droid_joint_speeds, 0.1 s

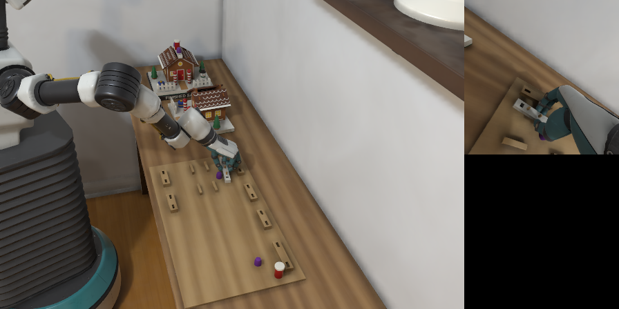R joints -36 125 105 36 -29 113, 558 -451 27, 0 0 -100, 88 -47 0, 14, tips 15 33 123, 23 62 125, 7 62 124, -10 41 57, -21 40 52. Torso joints 185. Base. Camera -146 -1366 955, 50 62 -60, 80 -61 3

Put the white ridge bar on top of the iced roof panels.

[0.31, -0.08, 0.17, 0.36, -0.17, -0.43, 1.00, 0.000, 0.000, 0.000, 0.000, 0.000, 0.000, 0.000, 0.000, 0.000, -0.009, 0.010, -0.013, 0.000, 0.000, 0.000, 0.000, 0.000, 0.000, 0.00]
